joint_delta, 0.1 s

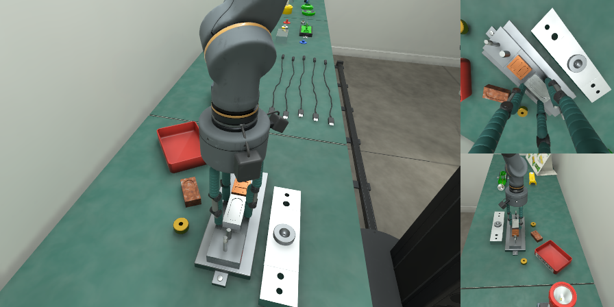R joints -8 -29 64 93 -7 27 -61, 535 261 57, 0 0 -100, -100 -1 0, 49. Torso joints 863. Camera 472 563 462, 16 -73 -66, -97 -24 2

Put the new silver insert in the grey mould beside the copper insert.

R498503507491498507497491
